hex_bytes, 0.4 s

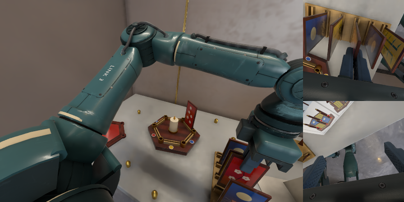R 383 253 -33, 0 100 -1, 71 0 -71, 110. L 226 268 168, -1 100 1, -49 0 -87, 4. Base. Head 45 29. Camera 431, 0 49 87, 100 0 0

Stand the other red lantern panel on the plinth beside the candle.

8008008008008008000004E16D264D7FC7EEA05FF1800800800800800
